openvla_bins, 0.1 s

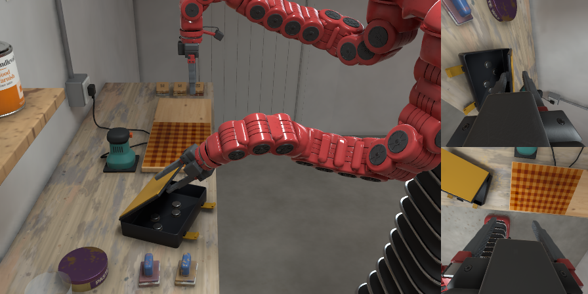R -86 -194 1316, -1 87 49, -3 -49 87, 80. L -142 91 1092, -74 45 50, -62 -75 -24, 34. Camera 793, 1 -87 -49

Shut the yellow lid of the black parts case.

128 128 128 128 128 128 255 135 140 133 128 128 129 109
